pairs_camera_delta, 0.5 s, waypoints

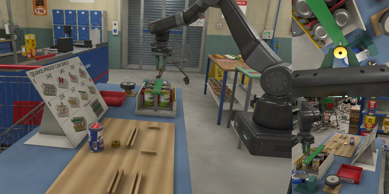R 86 -167 1347, -3 96 29, -85 -18 50, 31. Base. Camera 419, 4 -96 -29

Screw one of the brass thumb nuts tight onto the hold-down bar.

position x=-1 y=+32 z=+10 grip=-31 | base forward=+0 left=+0 turn_left=+0.0
